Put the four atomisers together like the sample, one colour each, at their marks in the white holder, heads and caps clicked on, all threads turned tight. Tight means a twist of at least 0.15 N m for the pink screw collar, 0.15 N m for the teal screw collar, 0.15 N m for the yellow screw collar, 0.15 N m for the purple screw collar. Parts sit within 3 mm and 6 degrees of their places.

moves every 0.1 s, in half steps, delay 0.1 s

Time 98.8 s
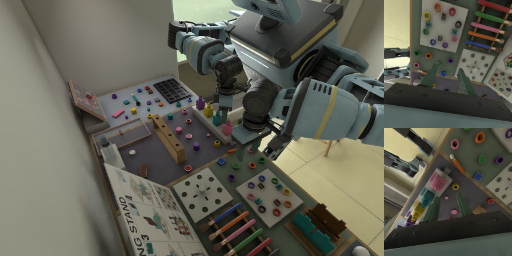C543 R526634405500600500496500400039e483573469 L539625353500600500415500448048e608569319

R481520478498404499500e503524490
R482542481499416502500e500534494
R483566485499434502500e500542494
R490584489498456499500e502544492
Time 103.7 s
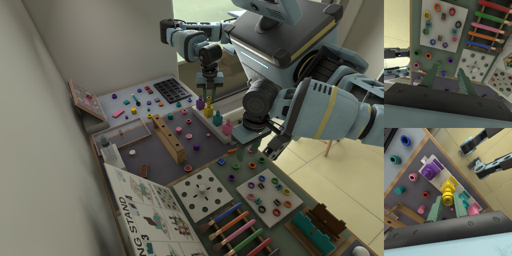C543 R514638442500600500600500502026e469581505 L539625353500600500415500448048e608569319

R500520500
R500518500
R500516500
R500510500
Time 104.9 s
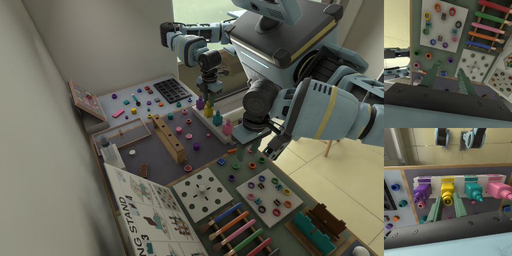C543 R514643442500600500560500420026e469584505 L539625353500600500415500448048e608569319

R502508501500610500500e501504498
R502508501500608500500e501506498
R502508499501610498500e501506498
R501508498501612498500
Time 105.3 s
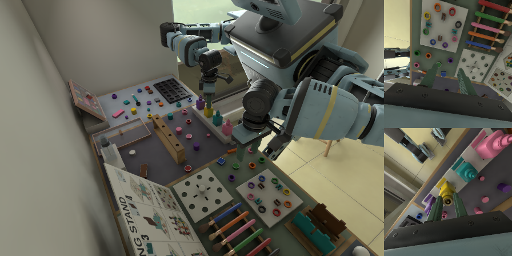C543 R514643443500600500483500401026e469584505 L539625353500600500415500448048e608569319

R500508500500612500500
R500508500500612500500
R501508498501610498500e501504498
R501508498500610500500e498502501
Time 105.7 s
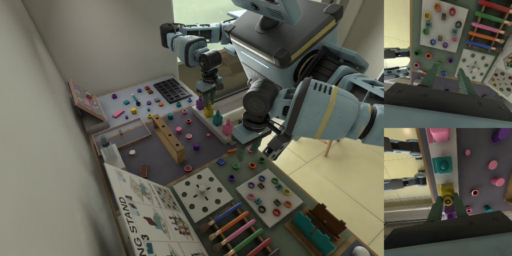C543 R514643442500600500416500446026e469585505 L539625353500600500415500448048e608569319

R501508498500610500500e501504498
R501508498500612500500e501506498
R499508498498612499500e499506502
R499508498498610499500e500508500
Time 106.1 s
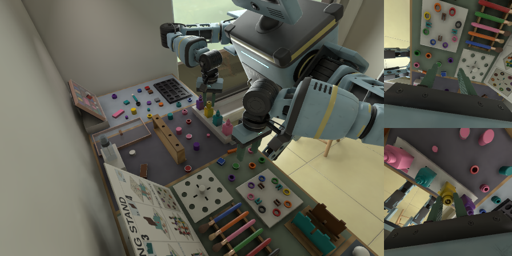C543 R514643442499600500403499525026e469584505 L539625353500600500415500448048e608569319

R499508498498612499500e500508500
R499508498500612500500e501506498
R498508499500612500500e500506500
R498508499498612499500e499508504
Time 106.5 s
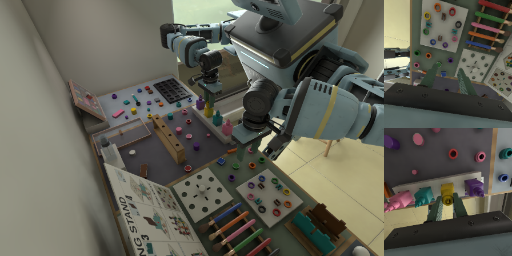C543 R514644442500600500452500588026e469585505 L539625353500600500415500448048e608569319

R498508499498612499500e499508504
R498508499500610500500e500506500
R498508499500602500500e500506500
R498508499500564500500
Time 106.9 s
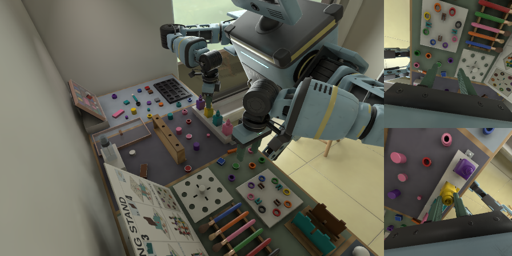C543 R514644442500600500532500595026e469585505 L539625353500600500415500448048e608569319

R498508499500524500500
R498508501500506500500
hold
R498508499500500500511
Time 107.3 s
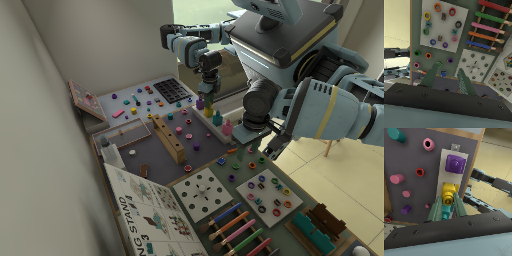C543 R514644442500600500557500582026e469586505 L539625353500600500415500448048e608569319

hold
hold
hold
R500500500500494500500
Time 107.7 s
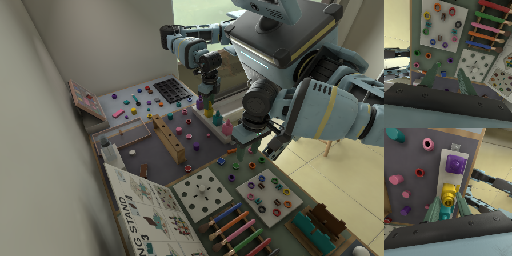C543 R514645442500600500557500582037e469586505 L538625353500600500415500448048e608569319

R500498500500456500500
R500498500500414500500
R500498500500394500500e500494500
R500500500500390500500
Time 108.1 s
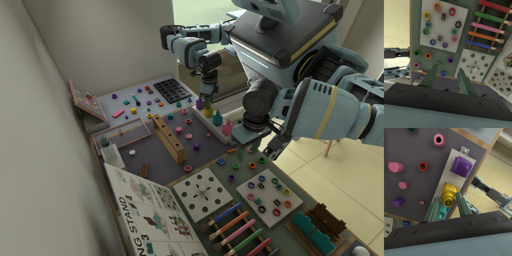C543 R514645442500600500528500596037e469587505 L538625353500600500415500448048e608569319

R500500500500390500500
R500498500500390500500e500496500
R500498500500390500500
R500498500500392500500
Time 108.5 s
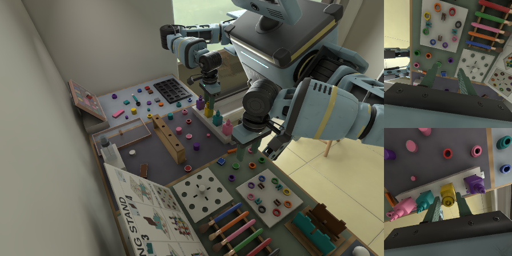C543 R514644442500600500448500586037e469586505 L538625353500600500415500448048e608569319

R499500502500392500500e499496504
R499500502500390500500
R500498500500390500500
R501498498500390500500e501496498
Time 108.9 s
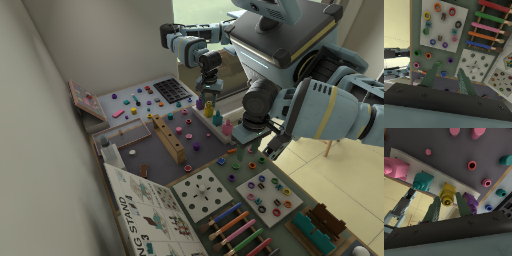C543 R514644443500600500402500521037e469585505 L538625353500600500415500448048e608569319

R500500500500392500500
R502500501500390500500
R500500500500390500500e500498500
R500500500500390500500
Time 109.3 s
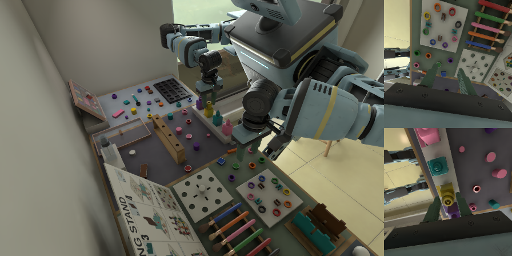C543 R514644442500600500418500442037e469585505 L539625353500600500415500448048e608569319

R500500500500390500500
R500500500500392500500e500496500
R500500500499392502500
R500500500499390502500
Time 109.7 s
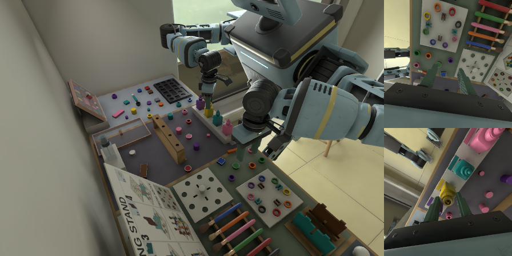C543 R514644442500600500487500401037e469585505 L538625353500600500415500448048e608569319

R500500500500390500500
R500500500500390500500e500496500
R500500500500390500500
R500500500500398500500
